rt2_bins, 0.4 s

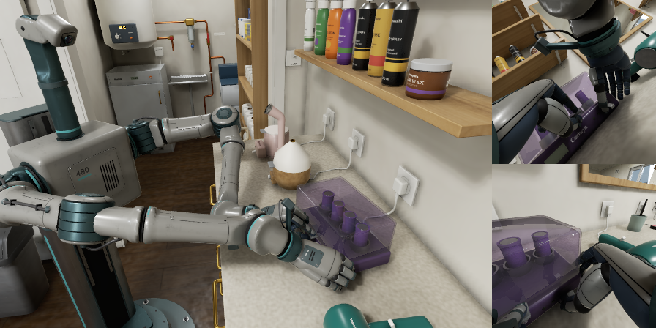R 766 139 26, 17 60 -78, 98 -14 11, 49, tips 15 12 122, 21 80 123, 4 72 123, -12 70 120, -28 71 108. L 679 180 51, 78 29 -55, -55 -11 -83, 0, tips 15 -40 121, 16 -60 122, 7 -34 79, -8 -30 71, -18 -31 64. Camera 873 -395 567, -48 74 -46, 85 53 -4

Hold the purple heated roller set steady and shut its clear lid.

0 128 126 130 128 128 128 125 128 127 128 128 132 128 128 129 128 128 128 128 128 128 128 126 126 128 128 128 128 255 128 130 129 128 127 129 128 128 127 128 128 128 128 128 128
